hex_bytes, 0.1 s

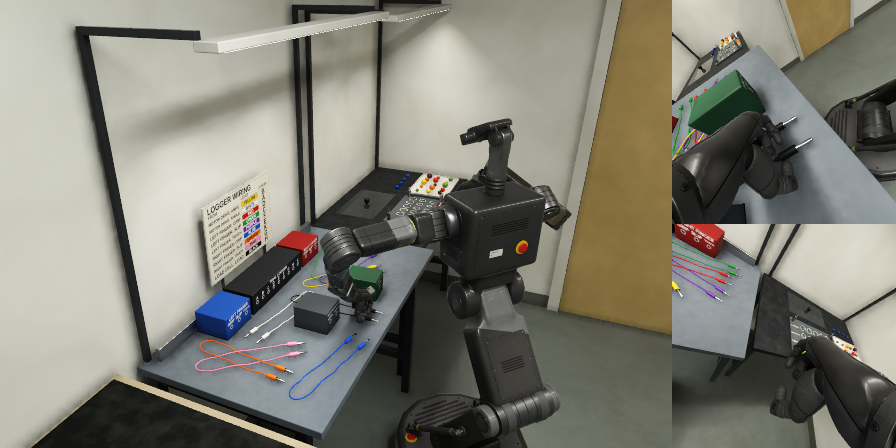R 541 893 2069, 0 100 0, -69 0 73, 17, tips 17 25 106, 17 69 108, 6 44 75, -10 40 66, -22 39 60. L 100 1122 1581, 15 99 -8, -47 0 -88, 16, tips 17 -25 106, 17 -69 108, 6 -43 74, -10 -40 66, -21 -39 59. Base. Camera 1947, 0 43 90, 100 1 0

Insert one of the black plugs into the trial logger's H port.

800800800800800800D378008008008008008008008008008008008008008008007FC80580E800800800D40800800800800800800800800800800800800800800800800800800
